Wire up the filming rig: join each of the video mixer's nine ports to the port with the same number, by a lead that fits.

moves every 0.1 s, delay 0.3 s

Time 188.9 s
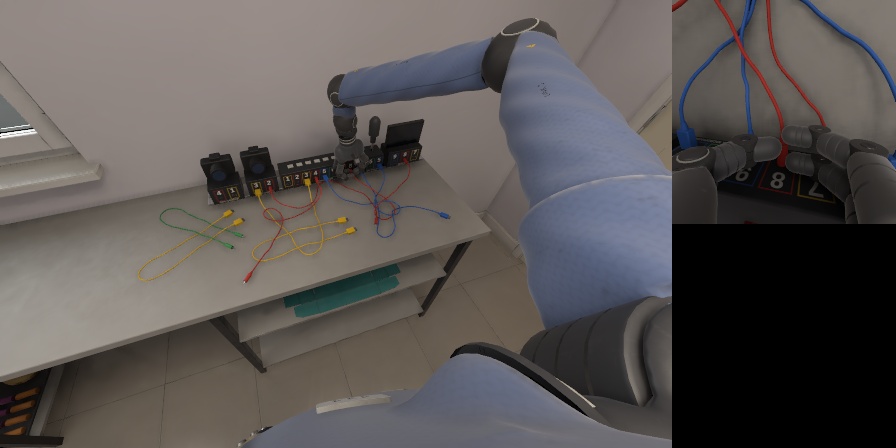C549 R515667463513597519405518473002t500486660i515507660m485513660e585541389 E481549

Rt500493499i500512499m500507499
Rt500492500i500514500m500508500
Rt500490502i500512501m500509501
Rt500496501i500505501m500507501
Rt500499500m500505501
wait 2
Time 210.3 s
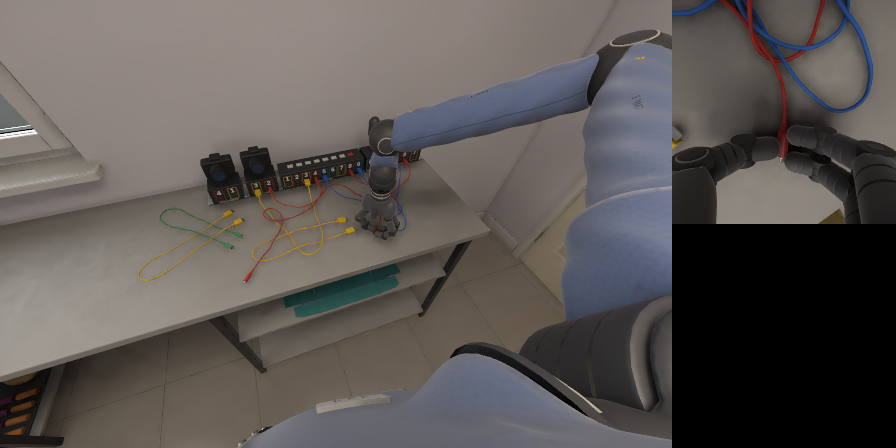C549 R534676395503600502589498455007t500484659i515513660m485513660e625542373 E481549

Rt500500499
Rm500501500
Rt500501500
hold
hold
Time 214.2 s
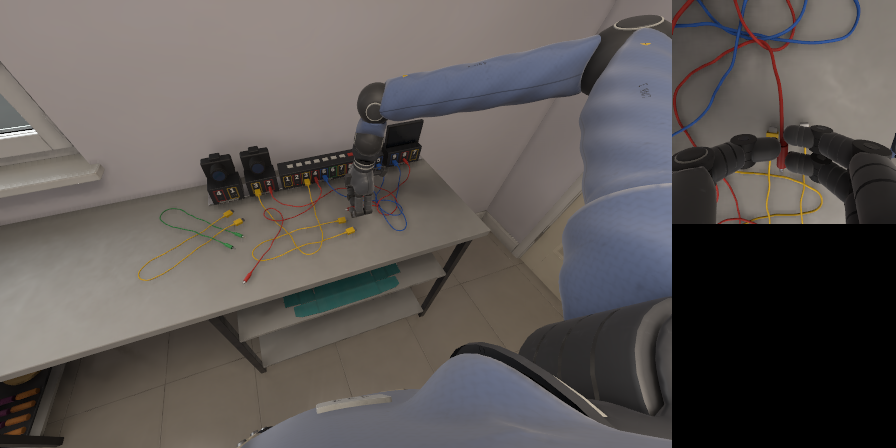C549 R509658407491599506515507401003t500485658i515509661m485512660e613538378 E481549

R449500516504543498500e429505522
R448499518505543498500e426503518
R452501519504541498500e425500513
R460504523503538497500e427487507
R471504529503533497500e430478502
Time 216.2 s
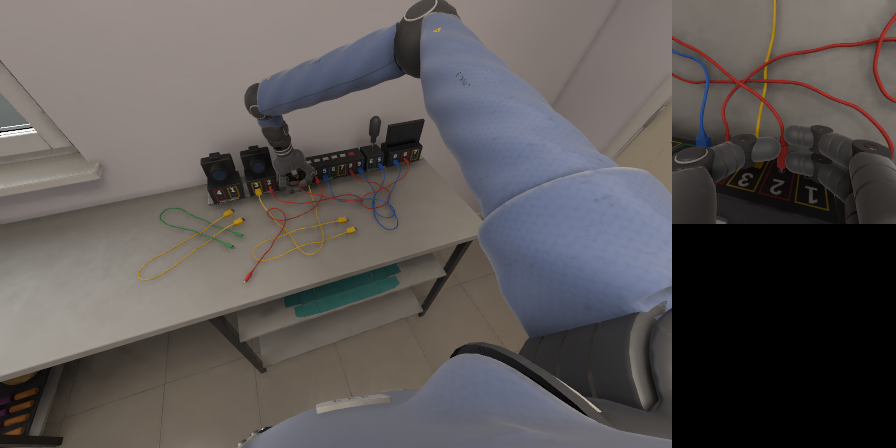C549 R464666442516598515407520470004t500485659i515509661m485512660e541536391 E481549

hold
R498499500
R498498501i500496498m500497499
hold
R499498500
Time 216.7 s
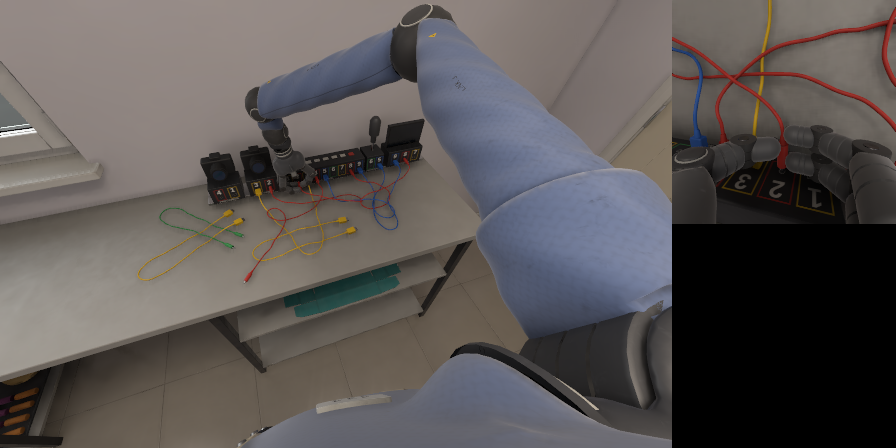C549 R464667443516597516406520472004t500485659i515509661m485513660e540537391 E481549

hold
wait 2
R499497500
hold
R498497500
Rt500504498
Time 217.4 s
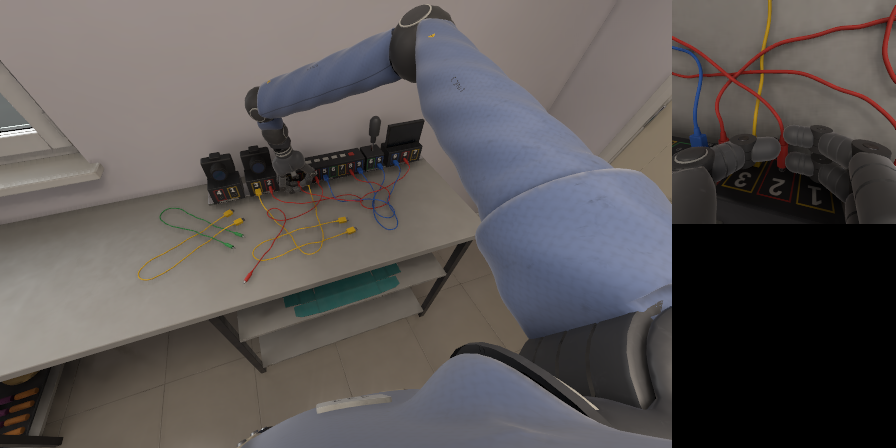C549 R464667444516597516406520472003t500485659i515509661m485512660e540537391 E481549

hold
R498498502
R497498505
R497498506t500505498i500496498m500496498
R497497506
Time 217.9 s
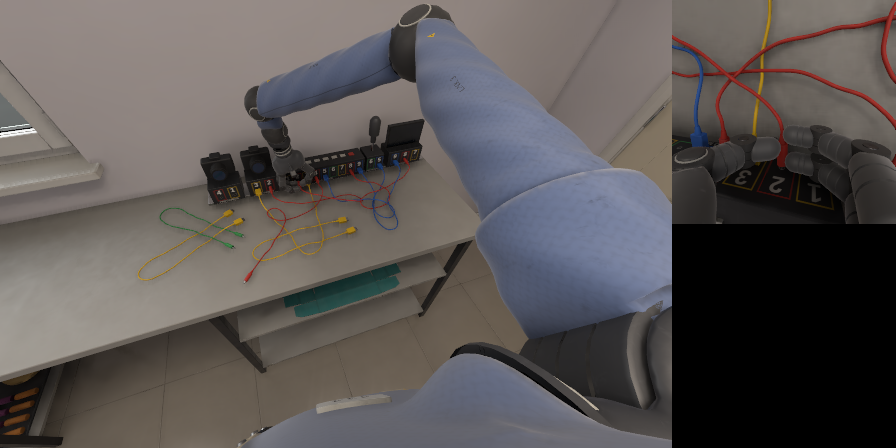C549 R464667444516597516406520472003t500485659i515508661m485512661e540537391 E481549

Rt500506497i500495497m500495498
hold
R499497502t500507496i500494497m500495497
R499497500
R500498499t500508495i500493496m500494496
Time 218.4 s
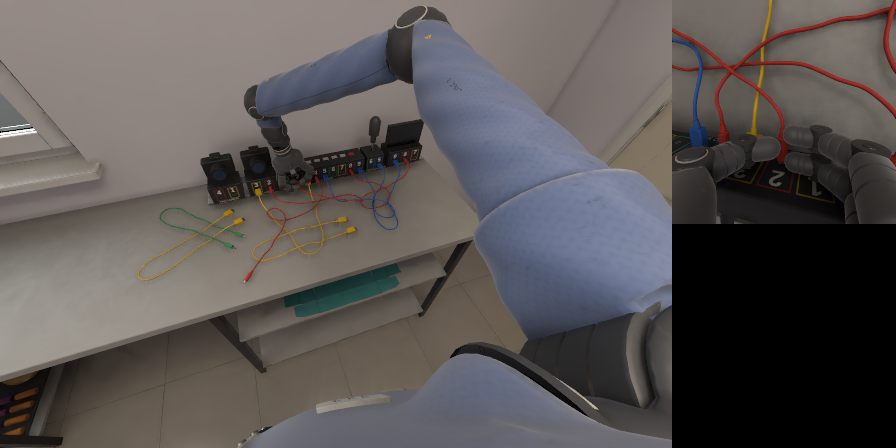C549 R463667447516597516406520471003t500485659i515508661m485512661e538537392 E481549

R500498497
hold
Rt500510494i500492495m500493496
hold
hold
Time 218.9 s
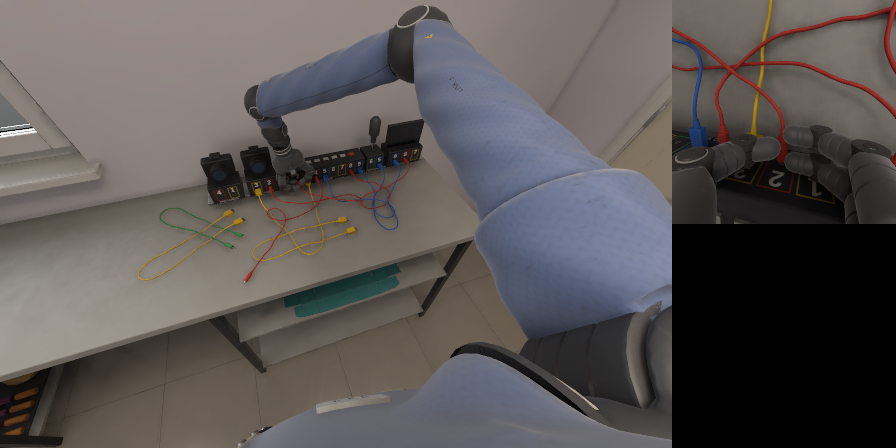C549 R463667446516597516406520472003t500485659i515508661m485512660e539537391 E481549

Rt500505497i500495498m500496498
R500498499t500499500i500499500m500499500
Rt500498500i500502500m500502500
Rt500497500i500503500m500503500
Rt500496500i500505500m500505500
Rt500495500i500509500m500506500
R499500497t500496499m500506499
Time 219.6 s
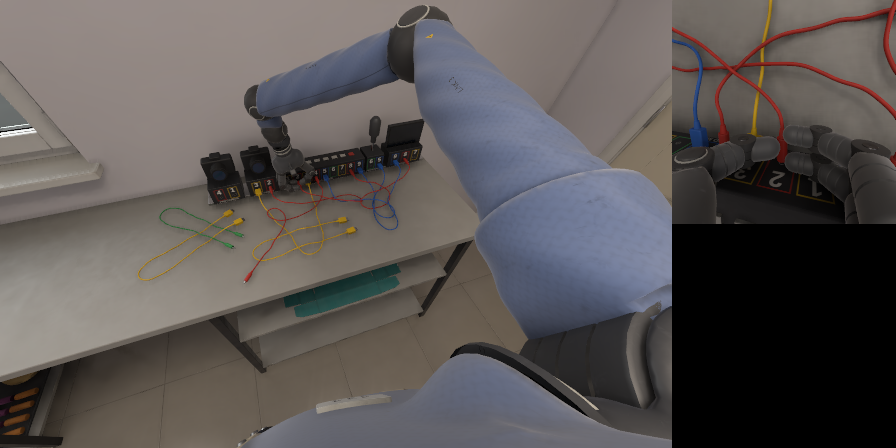C549 R463667446516597516406520472005t500484659i515509661m485513661e539537391 E481549

R500501495t500497499i500505499m500505500
hold
Rm500499500
hold
Rm500498500
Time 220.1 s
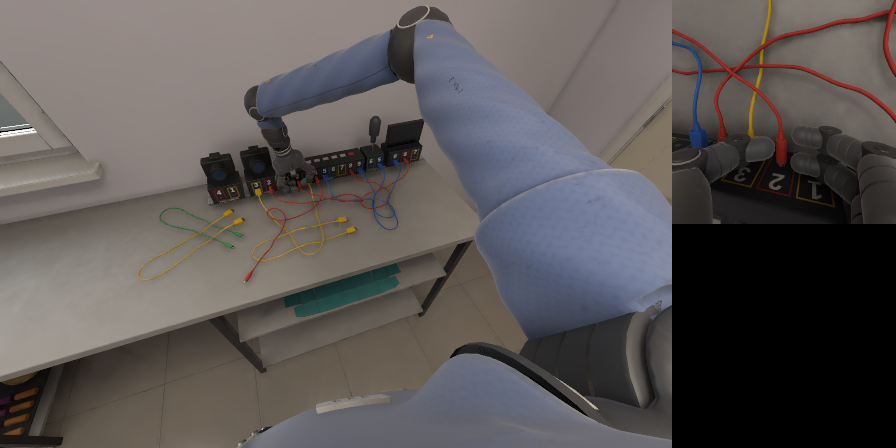C549 R463667445516597516406520472018t500478658i515518661m485520660e540538391 E481549

Rt500504501i500496500m500496500
Rt500505501i500495500m500495500
Ri500495500m500495500
Rt500504500i500495500m500495500
Rt500499500i500495500m500495500
Ri500495500m500495500
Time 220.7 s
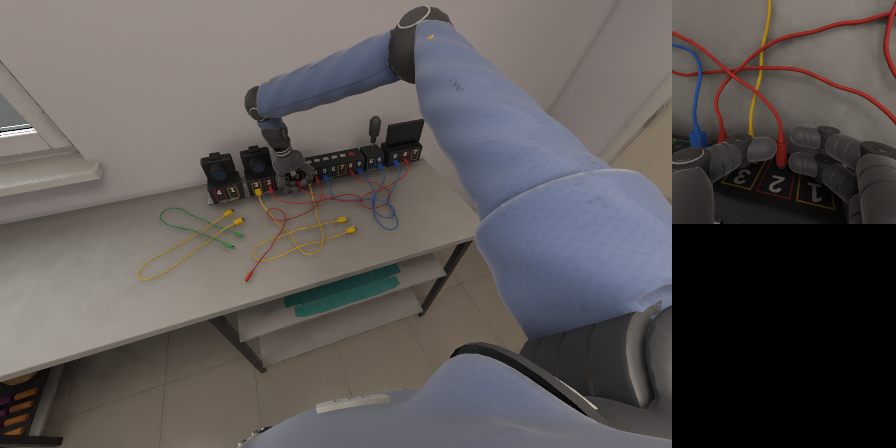C549 R463667445516597516406520472010t500482659i515514660m485514660e540538391 E481549

Rt500500499i500500499m500499500
Rt500504498i500499498m500498498
Rt500507497i500498498m500497497
Rt500508497i500496498m500495497
Rt500506497m500494497
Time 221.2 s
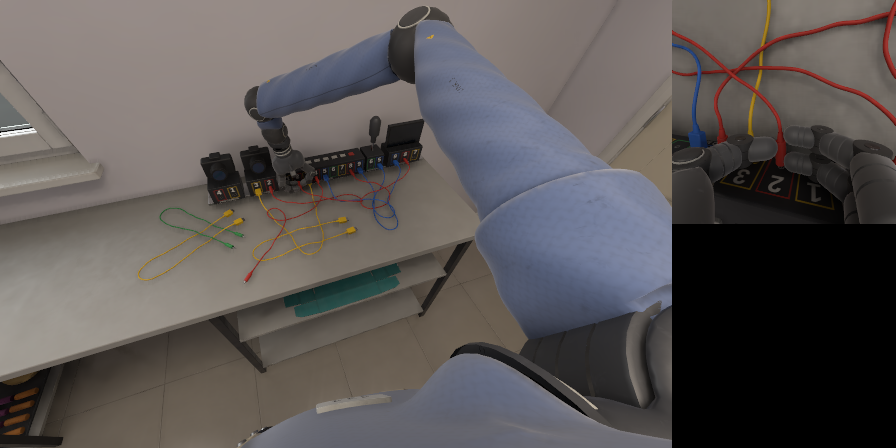C549 R463667445516597516406520472006t500482658i515510659m485511660e540538391 E481549

Rt500507497i500495498m500492497
hold
Rm500492496
hold
Rt500509495i500493496m500491495
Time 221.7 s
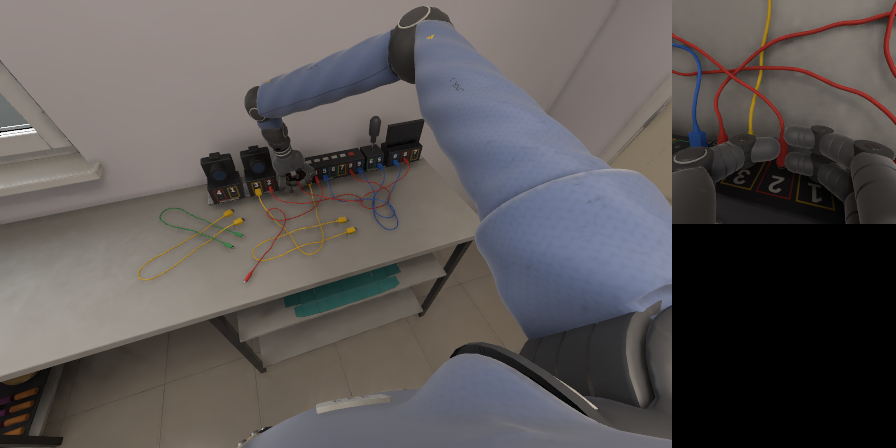C549 R463667445516597516406520472004t500484659i515509659m485512661e540538391 E481549

R500498499t500515490i500488493m500486492
Rt500520486i500484490m500482489
R499497500
Rt500521485i500482489m500480488
hold
hold
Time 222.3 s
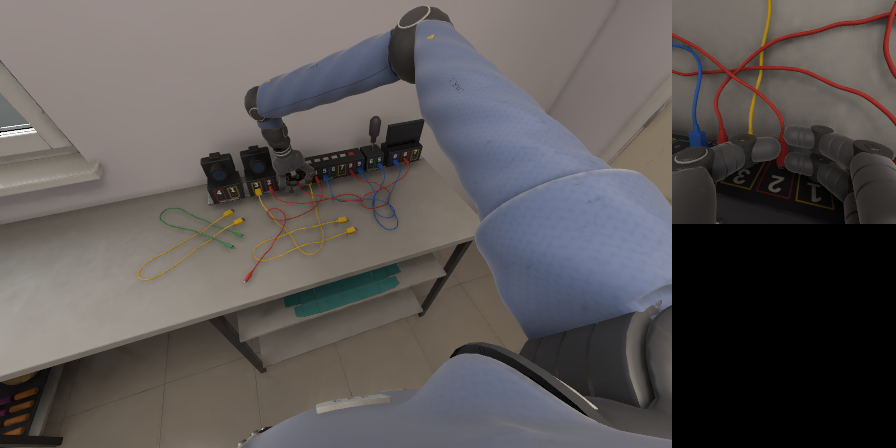C549 R463667445516597516406520472003t500485659i515509659m485512661e540538391 E481549

R499497503
R498497505
R498497507e493499499
R498497507e494499499
R498496506e495503500
Rt500522484i500483490m500481488e496504500
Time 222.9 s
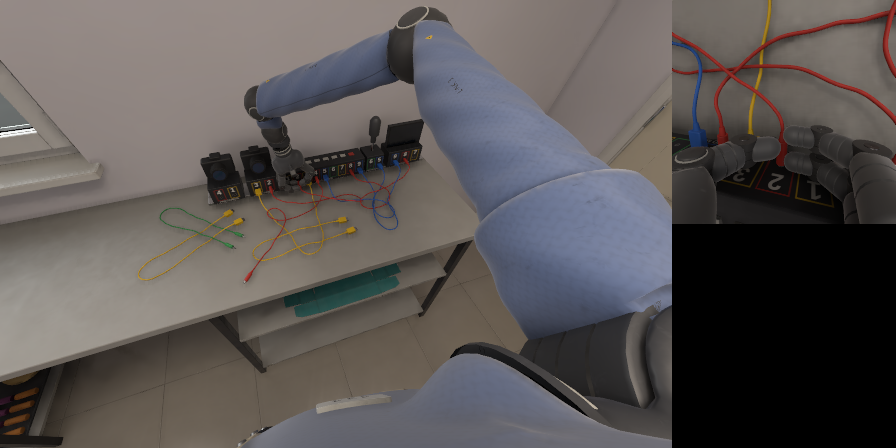C549 R463667446516597516406520471003t500485659i515509660m485511661e538537391 E481549

R499496504
R499497502
R500497501
R500498500
hold
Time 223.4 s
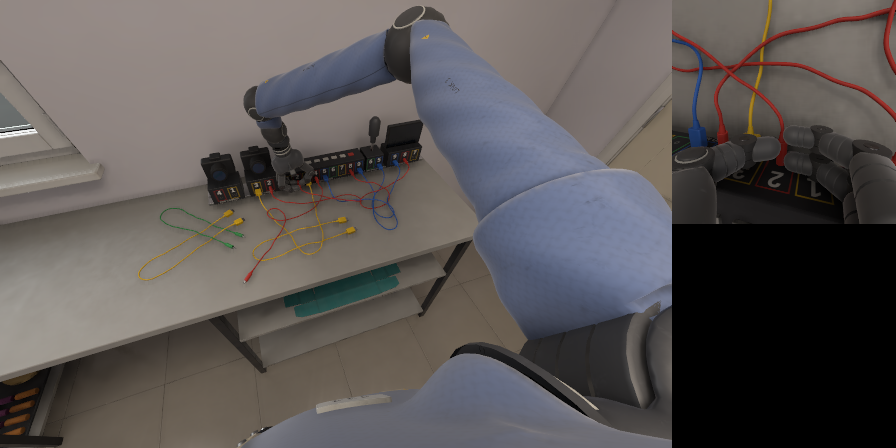C549 R463667446516597516406520471003t500485660i515509660m485511661e538537392 E481549

R500498500
hold
hold
R500497500
hold
hold
R500497501
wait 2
R499497503
R499497504
R498497506
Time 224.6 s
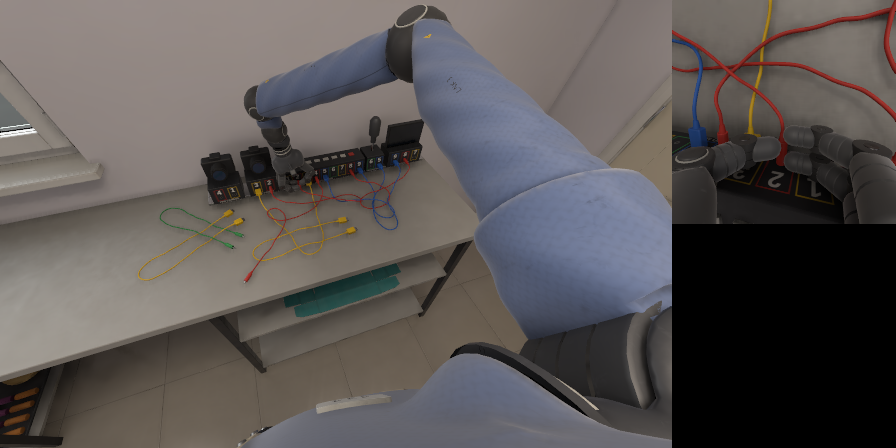C549 R463667446516597516406520471003t500485660i515509660m485511661e538537391 E481549

R498496508
hold
hold
R498497507
R498498507
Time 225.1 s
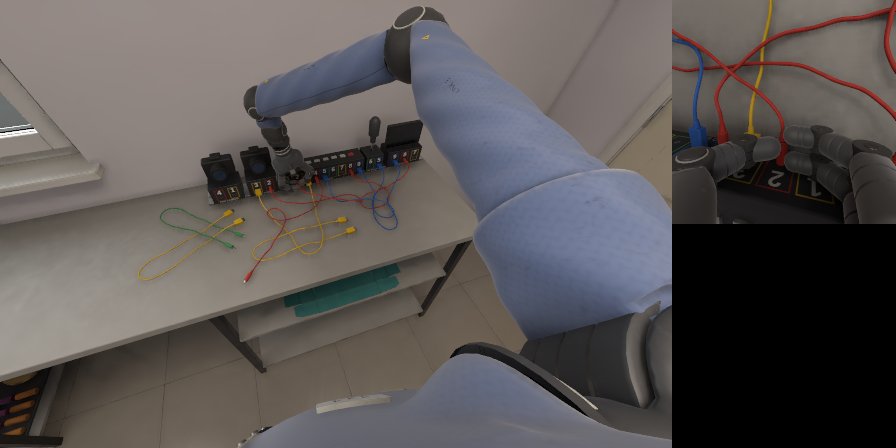C549 R463667447516597516407520471002t500485660i515509660m485511661e537538392 E481549

R498497507
R498496507
R498496505
R499496503
R500497501
R500497500
R500497499
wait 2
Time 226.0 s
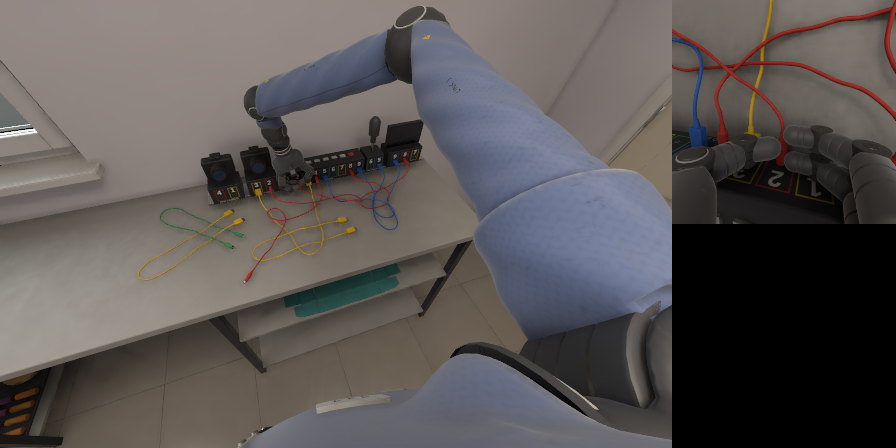C549 R463667446516597516406520471002t500485660i515509660m485511661e538537392 E481549

Rt500511493i500491495m500490494
Rt500500499i500499500m500499500
Rt500498500i500501500m500501500
Rt500497500i500503500m500503500
Rt500496500i500505499m500504499
Rt500493500i500510500m500508499
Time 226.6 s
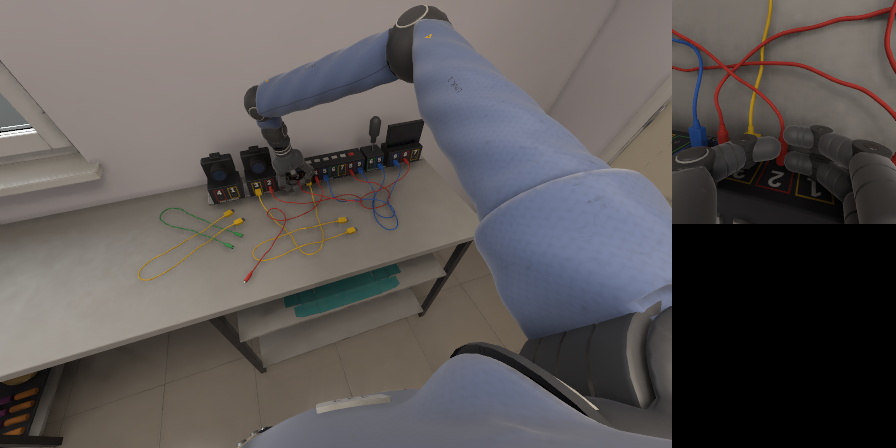C549 R463667446516597516406520471003t500485659i515509660m485512662e539537391 E481549

Rt500490499i500514500m500515498
Rt500493499m500515499
Rm500514499
Rt500498500m500509500
Rt500499500
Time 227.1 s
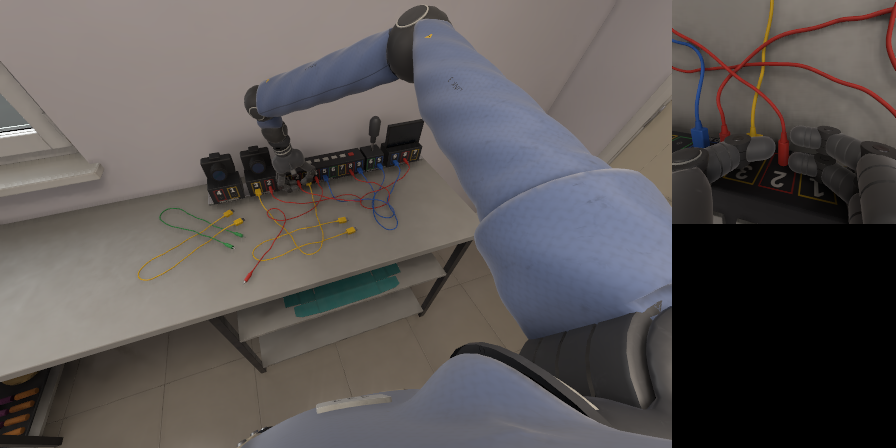C549 R463667446516597516406520472022t500476659i515520660m485521659e539537391 E481549

Rt500500501m500503501
Rt500501500
Rm500501502
Rt500501500m500500502
Rm500499502
R499496499m500498501
R500490497m500498501
R502483490
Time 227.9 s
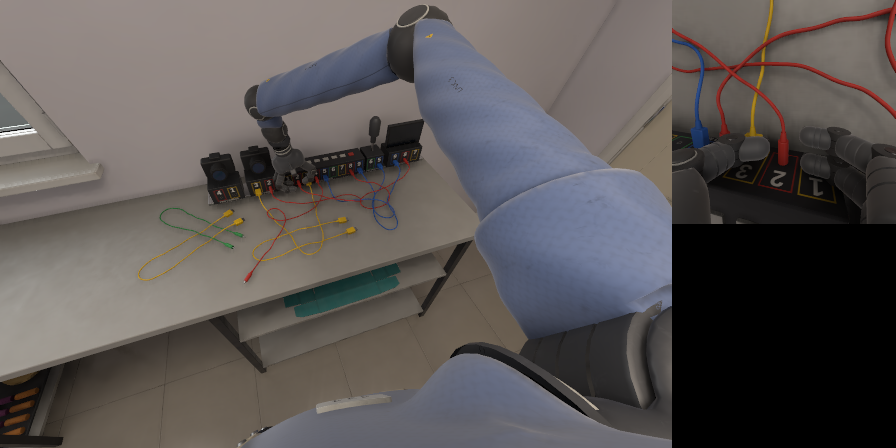C549 R463667446516597516406520472030t500474658i515525660m485528660e539537391 E481549

R506477479m500498500
R503477469500504501500m500498499e509480498
R493482466500509502500e498477496
R478489467499514504500e487488497
R468496473499516504500
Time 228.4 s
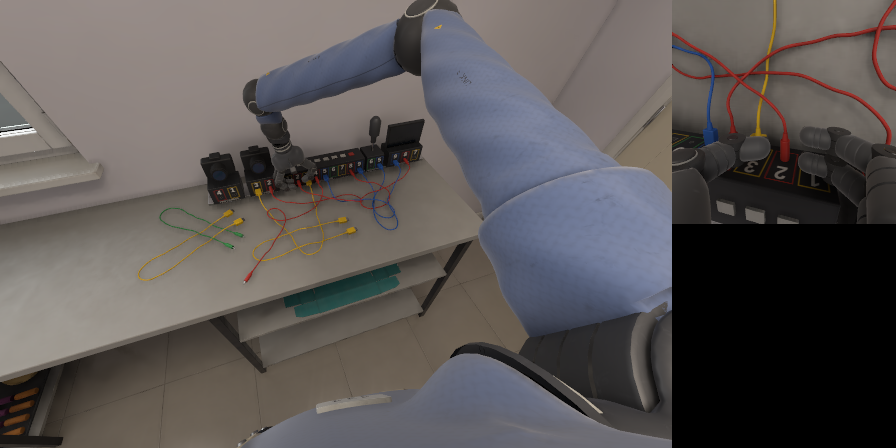C549 R465660440516597516406520473029t500474659i515525660m485526661e544530390 E481549

R463499478499517505500e475507499
R461500479500518505500e470499496
R461498479501518505500e472501496
R462498478501517505500e477510498
R463498478501516505500e478512498
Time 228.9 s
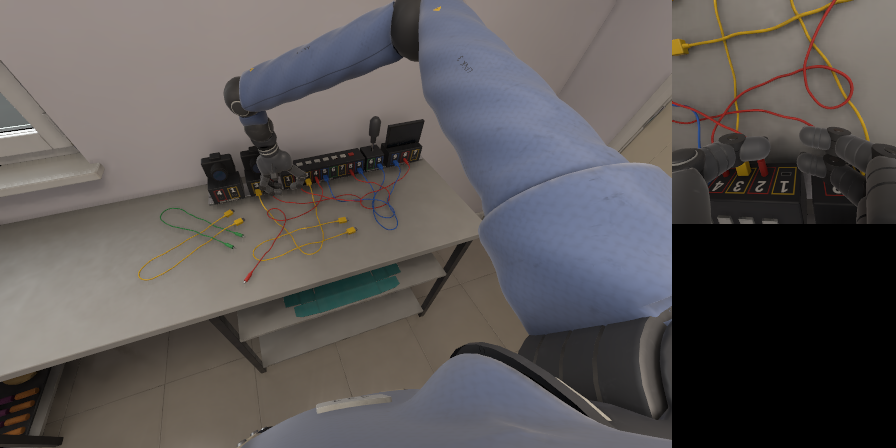C549 R451657426512599512401512499028t500474659i515525660m485525660e534526389 E481549

R462499479502517505500
R461499479502517505500e473506495
R462501479502517505500e471500493
R462505479503516505500e470505493
R465512480503516504500e471516494
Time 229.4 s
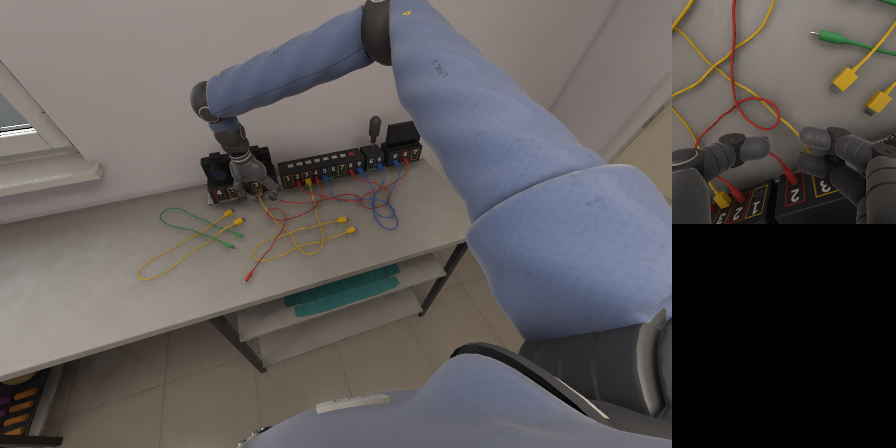C549 R430656415507599511405504531028t500474659i515525660m485525660e521529387 E481549

R470515482503515504500e477521496
R475516485503513504500e479521496
R484511491502509502500
R494505495
hold
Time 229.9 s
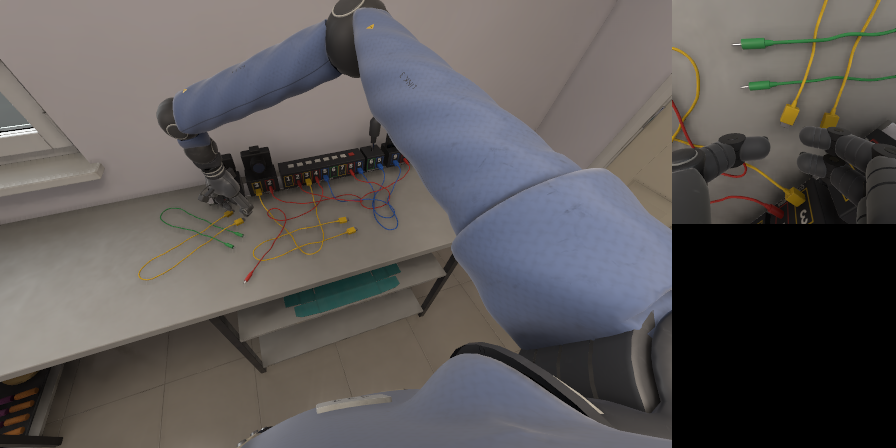C549 R413662406504599514418495558028t500474659i515525660m485525660e507535384 E481549

hold
hold
R499515497498497501500
R499529496496495501500
R500530497
